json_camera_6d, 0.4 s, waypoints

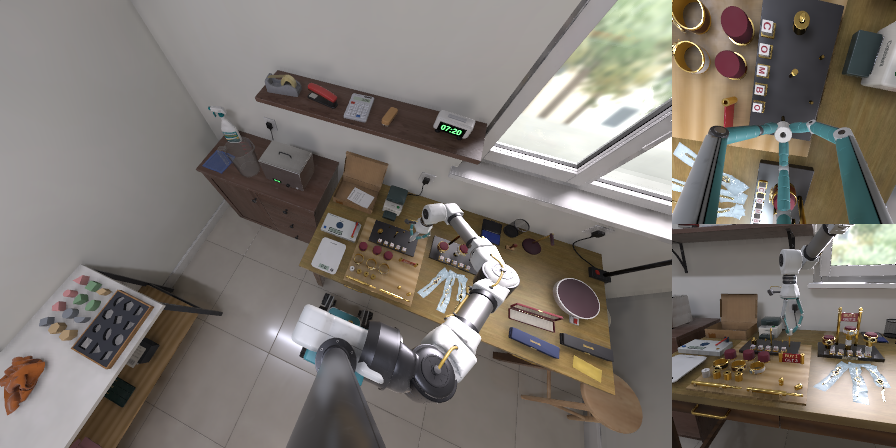R 425 74 1232, 1 42 91, 67 -68 30, 18, tips 0 -17 198, 13 8 198, -13 7 199. Base. Camera 1257, -1 -42 -91
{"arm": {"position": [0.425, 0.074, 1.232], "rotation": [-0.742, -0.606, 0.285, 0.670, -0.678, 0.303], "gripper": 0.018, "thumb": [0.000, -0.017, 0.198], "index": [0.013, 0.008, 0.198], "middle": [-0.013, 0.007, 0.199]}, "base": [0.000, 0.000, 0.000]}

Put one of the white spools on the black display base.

{"arm": {"position": [0.425, 0.077, 1.239], "rotation": [-0.742, -0.606, 0.285, 0.670, -0.678, 0.303], "gripper": 0.004, "thumb": [0.000, 0.004, 0.191], "index": [-0.010, -0.010, 0.187], "middle": [0.011, -0.010, 0.187]}, "base": [0.000, 0.000, 0.000]}
